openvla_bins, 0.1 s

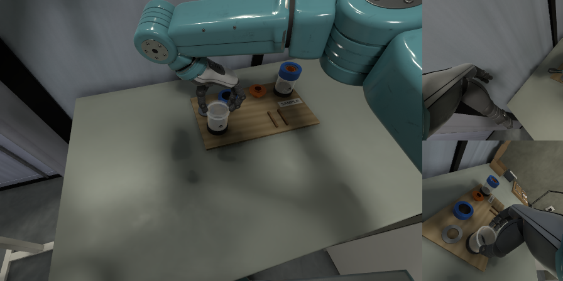R 19 -87 489, 0 57 82, 97 -18 13, 50, tips 15 12 124, 21 77 125, 4 78 125. L -280 -267 209, 0 58 82, 7 82 -57, 96, tips 15 12 123, 21 -106 124, 4 -106 125. Camera 1281, 0 -58 -82

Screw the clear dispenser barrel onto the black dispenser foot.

128 128 128 128 125 123 140 128 126 128 128 130 128 128 128 128 128 128 128 128 128 128 255 128 128 128 128 128 128 128 128 128
